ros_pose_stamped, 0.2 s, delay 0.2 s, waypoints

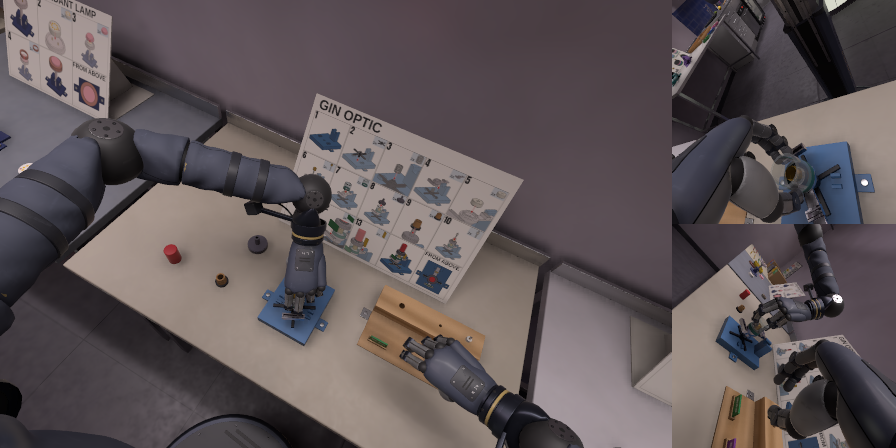R 455 -196 1032, 31 37 -87, 5 91 40, 24, tips 15 27 124, 24 66 126, 6 66 126, -10 40 66, -21 39 60. L 452 66 983, 0 0 -100, 86 52 0, 39, tips 15 -18 124, 24 -73 125, 6 -71 125, -10 -41 65, -21 -39 59. Camera 216 -89 1647, 53 22 -82, 53 -84 12
right_pose: {position: {x: 0.4547, y: -0.1962, z: 1.0325}, orientation: {x: 0.058, y: 0.966, z: 0.200, w: 0.151}}
right_gripper: {position: 0.0239}
right_thumb: {thumb_x: 0.0146, thumb_y: 0.0272, thumb_z: 0.1245}
right_index: {index_x: 0.0236, index_y: 0.0663, index_z: 0.1257}
right_middle: {middle_x: 0.0063, middle_y: 0.0657, middle_z: 0.1258}
right_ring: {ring_x: -0.0098, ring_y: 0.0404, ring_z: 0.0662}
right_little: {little_x: -0.0215, little_y: 0.0391, little_z: 0.0595}
left_pose: {position: {x: 0.4524, y: 0.0662, z: 0.9825}, orientation: {x: 0.492, y: 0.871, z: -0.001, w: 0.001}}
left_gripper: {position: 0.0387}
left_thumb: {thumb_x: 0.0149, thumb_y: -0.0181, thumb_z: 0.1241}
left_index: {index_x: 0.0237, index_y: -0.0727, index_z: 0.1251}
left_middle: {middle_x: 0.0062, middle_y: -0.0708, middle_z: 0.1254}
left_ring: {ring_x: -0.0096, ring_y: -0.0406, ring_z: 0.0655}
left_little: {little_x: -0.0212, little_y: -0.0387, little_z: 0.0592}

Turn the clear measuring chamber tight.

right_pose: {position: {x: 0.4549, y: -0.1956, z: 1.0327}, orientation: {x: 0.064, y: 0.966, z: 0.201, w: 0.149}}
right_gripper: {position: 0.0232}
right_thumb: {thumb_x: 0.0147, thumb_y: 0.0271, thumb_z: 0.1244}
right_index: {index_x: 0.0236, index_y: 0.0655, index_z: 0.1252}
right_middle: {middle_x: 0.0057, middle_y: 0.0658, middle_z: 0.1258}
right_ring: {ring_x: -0.0098, ring_y: 0.0404, ring_z: 0.0659}
right_little: {little_x: -0.0213, little_y: 0.0391, little_z: 0.0589}
left_pose: {position: {x: 0.4520, y: 0.0673, z: 0.9826}, orientation: {x: 0.536, y: 0.844, z: -0.002, w: 0.001}}
left_gripper: {position: 0.0209}
left_thumb: {thumb_x: 0.0158, thumb_y: -0.0316, thumb_z: 0.1222}
left_index: {index_x: 0.0234, index_y: -0.0663, index_z: 0.1240}
left_middle: {middle_x: 0.0062, middle_y: -0.0647, middle_z: 0.1229}
left_ring: {ring_x: -0.0096, ring_y: -0.0406, ring_z: 0.0608}
left_little: {little_x: -0.0202, little_y: -0.0402, little_z: 0.0545}
